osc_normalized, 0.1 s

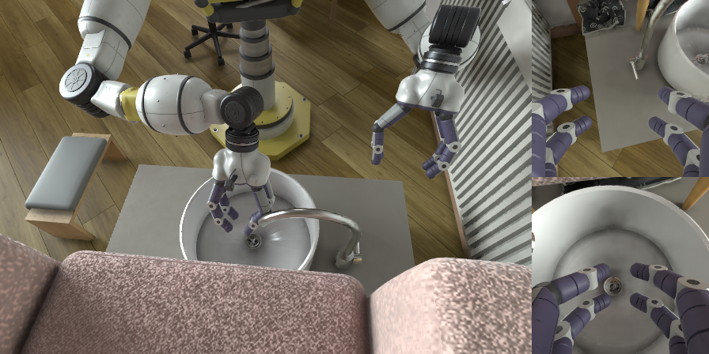R 860 -100 164, 46 -13 -88, -29 -96 -1, 34, tips 29 -30 235, 29 29 235, -29 29 234, -29 -30 234. L 781 370 272, 53 -23 -82, -41 -91 -1, 115, tips 29 76 235, 29 -65 235, -29 -65 235, -29 65 235. Camera 1231 -26 982, -53 1 -85, 9 99 -4

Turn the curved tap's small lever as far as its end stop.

[-0.081, -0.041, 0.116, 0.000, 0.000, 0.000, 0.67, 0.000, 0.000, 0.000, 0.000, 0.000, 0.000, 0.000, 0.000, 0.000, 0.000, 0.000, 0.000, 0.029, -0.066, -0.064, 0.014, 0.038, 0.025, 0.05, 0.000, -0.019, 0.000, 0.000, 0.023, 0.000, 0.000, 0.023, 0.000, 0.000, -0.023, 0.000]
